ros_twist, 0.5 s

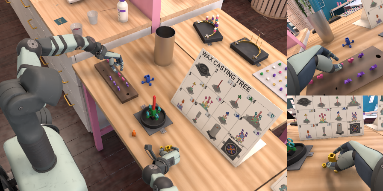R 495 -18 31, 31 72 -62, 92 -39 0, 19, tips 13 17 104, 13 61 105, 5 37 62, -9 34 55. L 536 460 65, 4 -44 -90, -100 -6 -1, 6, tips 12 -26 104, 13 -53 105, 5 -37 62, -8 -33 55. Base. Camera 65 -477 1093, 36 54 -76, 84 -54 1

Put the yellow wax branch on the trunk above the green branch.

right_twist: {linear: {x: 0.000, y: 0.000, z: 0.000}, angular: {x: 0.00, y: 0.00, z: 0.00}}
right_gripper: {position: 0.008}
right_thumb: {thumb_x: 0.000, thumb_y: 0.016, thumb_z: 0.000}
right_index: {index_x: 0.000, index_y: -0.015, index_z: 0.000}
right_middle: {middle_x: 0.000, middle_y: 0.000, middle_z: 0.000}
right_ring: {ring_x: 0.000, ring_y: 0.000, ring_z: 0.000}
left_twist: {linear: {x: 0.000, y: 0.000, z: 0.000}, angular: {x: 0.00, y: 0.00, z: 0.00}}
left_gripper: {position: 0.006}
left_thumb: {thumb_x: 0.000, thumb_y: 0.000, thumb_z: 0.000}
left_index: {index_x: 0.000, index_y: 0.000, index_z: 0.000}
left_middle: {middle_x: 0.000, middle_y: 0.000, middle_z: 0.000}
left_ring: {ring_x: 0.000, ring_y: 0.000, ring_z: 0.000}
cmd_vel: {linear: {x: 0.000, y: 0.000}, angular: {z: 0.000}}
